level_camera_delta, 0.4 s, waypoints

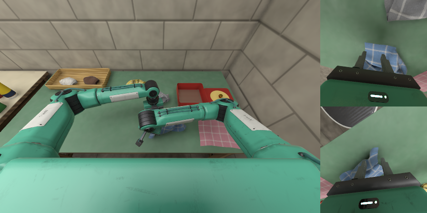R -45 601 243, 4 99 16, -96 -1 29, 44. L -36 599 358, 3 99 -15, 97 1 25, 45. Base. Head 0 54. Camera 660, 0 81 58, 100 0 0

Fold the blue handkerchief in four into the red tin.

R507542489498515501500 L498542496502493500497 B500500500
